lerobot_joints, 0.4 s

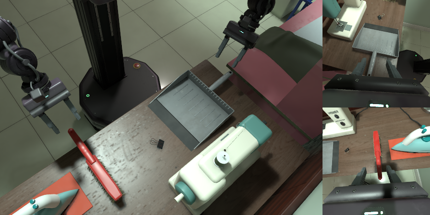R joints 71 115 -82 135 -45 -8 -70, 386 -399 181, 54 6 -84, -2 -100 -8, 59. L joints 53 58 -52 101 -72 7 -135, 502 169 158, 13 -57 -81, -98 -18 -2, 59. Torso joints 703. Camera 776 -419 870, -33 34 -88, 64 77 6
{"right_j1.pos": 70.6, "right_j2.pos": 115.4, "right_j3.pos": -81.9, "right_j4.pos": 135.2, "right_j5.pos": -45.4, "right_j6.pos": -8.3, "right_j7.pos": -70.0, "right_grip.pos": 53, "left_j1.pos": 53.5, "left_j2.pos": 58.2, "left_j3.pos": -51.6, "left_j4.pos": 100.8, "left_j5.pos": -72.4, "left_j6.pos": 7.3, "left_j7.pos": -134.6, "left_grip.pos": 53, "t1.pos": 703.3}

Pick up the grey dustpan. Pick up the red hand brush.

{"right_j1.pos": 65.8, "right_j2.pos": 107.6, "right_j3.pos": -87.2, "right_j4.pos": 131.6, "right_j5.pos": -43.5, "right_j6.pos": -17.5, "right_j7.pos": -72.9, "right_grip.pos": 51, "left_j1.pos": 65.0, "left_j2.pos": 52.2, "left_j3.pos": -70.0, "left_j4.pos": 87.4, "left_j5.pos": -72.7, "left_j6.pos": 9.2, "left_j7.pos": -146.1, "left_grip.pos": 53, "t1.pos": 703.1}
